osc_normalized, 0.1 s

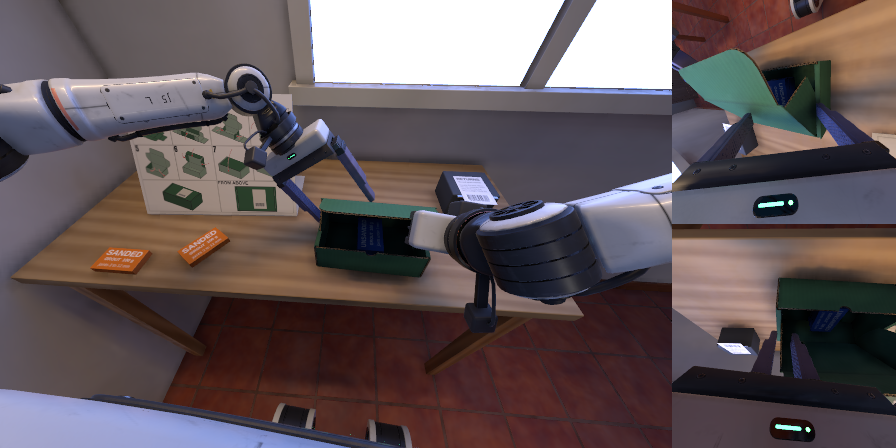R 456 -122 919, 70 2 -71, 5 100 7, 26. L 502 47 922, 2 -57 -82, -2 82 -57, 119. Base. Head 8 47. Camera 149 11 1245, 68 10 -73, 14 -99 0

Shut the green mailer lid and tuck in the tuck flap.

[-0.119, -0.003, 0.082, 0.000, 0.106, 0.013, 0.60, 0.000, 0.000, 0.000, 0.000, 0.000, 0.000, -0.87, 0.000, 0.000, 0.000, 0.000, 0.000]
